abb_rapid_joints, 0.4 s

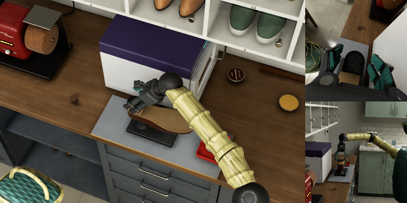R joints 114 38 83 101 133 61 -38, 700 47 184, -6 64 -77, 99 10 1, 79. Torso joints 495. Camera -211 -583 1783, 48 29 -83, 49 -87 -2
MoveAbsJ [114.5,37.6,82.5,101.3,133.4,60.8,-38.1], vmax, fine, tool0;
g_MoveTo 79.1;
Set_torso [494.7];

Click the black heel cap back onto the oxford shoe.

MoveAbsJ [115.2,37.5,83.1,100.6,134.1,62.0,-38.0], vmax, fine, tool0;
g_MoveTo 80.4;
